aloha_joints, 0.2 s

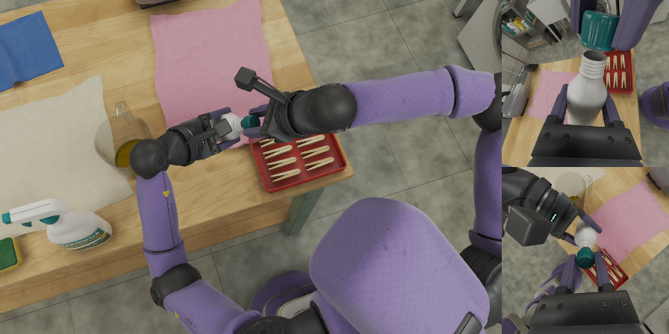R joints 120 21 -103 104 -89 48 -150, 390 72 329, 41 49 -77, 82 -56 9, 26. L joints 40 29 -9 95 -98 85 -77, 430 108 257, 32 -80 -50, -87 -3 -49, 45. Torso joints 463. Camera 96 175 994, 31 -11 -94, -31 -95 0
[0.697, 0.510, -0.152, 1.655, -1.706, 1.486, -1.337, 0.67, 2.091, 0.375, -1.796, 1.808, -1.562, 0.846, -2.614, 0.39, 0.463]

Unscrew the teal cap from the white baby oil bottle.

[0.698, 0.510, -0.152, 1.654, -1.706, 1.486, -1.338, 0.53, 2.099, 0.384, -1.789, 1.814, -1.550, 0.854, -2.618, 0.01, 0.463]
